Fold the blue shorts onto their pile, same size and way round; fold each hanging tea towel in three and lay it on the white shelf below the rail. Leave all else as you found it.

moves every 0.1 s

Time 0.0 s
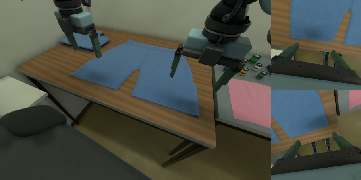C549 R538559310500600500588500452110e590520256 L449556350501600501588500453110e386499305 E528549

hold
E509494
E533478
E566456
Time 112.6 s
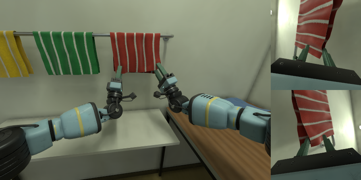C522 R523524395458433562508430430045e582545295 L476525392510431571492571570044e418556297 E500522

R499492504 L500493504
R500493504 L500494503
R500493503 L500495503
R500495503 L500496502
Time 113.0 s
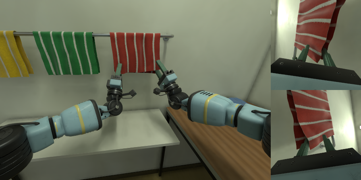C522 R523521397458433562508430429045e580544295 L476522394510431571492571570044e419555297 E500522

R499497502 L500497501
hold
hold
hold
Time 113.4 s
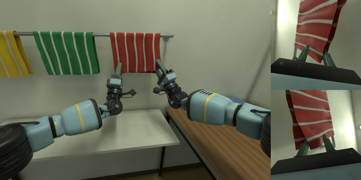C522 R522520397458434562508429430045e579544295 L476521394510431571492571570044e419555297 E500522

hold
hold
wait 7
R499501502 L500500501
R498502503 L500501501
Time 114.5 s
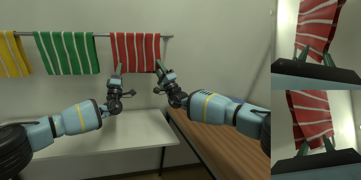C522 R522521398458433562508429430045e579544295 L476521394510431571492571570044e419555297 E500522

R497503503 L501501501
R498504504500500500489 L501502502500500500490
R498504504 L500502502
R498505504500500500487 L499503503500500500480
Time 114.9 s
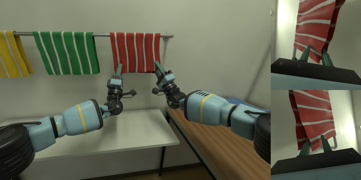C522 R521522399458433562508430430034e576545296 L476522395510431571492571570034e420555297 E500522

R499505504 L499504504
R499505504500500500490 L500505504500500500490
R499504505 L500505505
R500504505500501500493 L500505505500500500493
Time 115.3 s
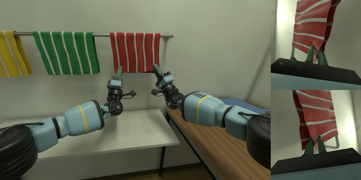C522 R521524401458433562508430429014e573547297 L476524397510431571492571570014e422556298 E500522

R499504504499501500493 L499505505500500500493
R499504504499500501495 L499504504500500500495
hold
R500502501500500500500 L500501501
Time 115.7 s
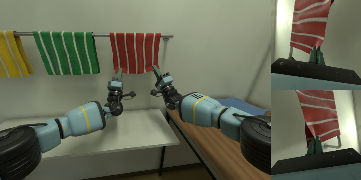C522 R521526403459434562508429430002e570549297 L475525398510430571492571570002e424557298 E500522

hold
hold
hold
hold
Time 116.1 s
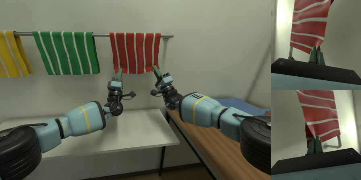C522 R521526403459434562508429430002e570549297 L475525398510431571492571570002e424557298 E500522

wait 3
R500500501
hold
hold
R500500500
hold
L500500499
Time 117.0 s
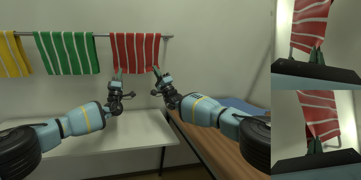C522 R521526403459434562508429430002e570549297 L475525398510431571492571570002e424557298 E500522

R501499497 L500499497
R501498494499501501500 L500498494499500500500
R502497490497502501500e521490497 L501496490497501500500
R502496486496503502500e526488494 L500494486497501500500e480493497
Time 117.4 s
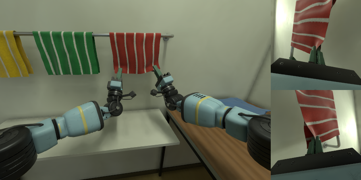C522 R521525401461435565508428431002e575547296 L476524396510432573492572569002e420556297 E500522

R503494481496503502500 L500492482496501500500
R502494479495503502500 L501491479495501500500
R503493477495503502500 L501491477495501500500
R503493475494502502500 L501491477494501500500
